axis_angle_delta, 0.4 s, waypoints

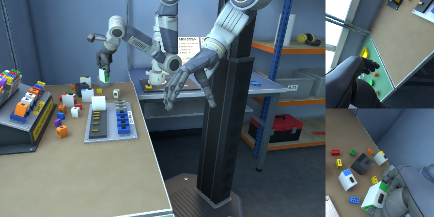R 339 -337 937, 0 0 -100, 10 -99 0, 31, tips 15 15 124, 13 77 125, 6 45 63, -10 42 56, -22 42 51. L 341 280 1003, 15 36 -92, -92 38 0, 96, tips 15 12 123, 21 -106 124, 4 -106 125, -13 -107 122, -28 -104 102. Base. Camera 727 716 1244, -52 -75 -40, -83 56 3

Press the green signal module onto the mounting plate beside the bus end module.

right position: 3.7 6.4 1.0; rotation: 0.01 0.00 1.00 25.0; gripper: 1.6; thumb: 0.3 3.8 -1.1; index: 0.6 -3.6 -1.1; middle: 0.0 0.0 0.0; ring: 0.0 0.0 0.0; little: 0.1 0.0 0.0
left position: 0.0 0.0 0.0
base: 0.0 0.0 0.0
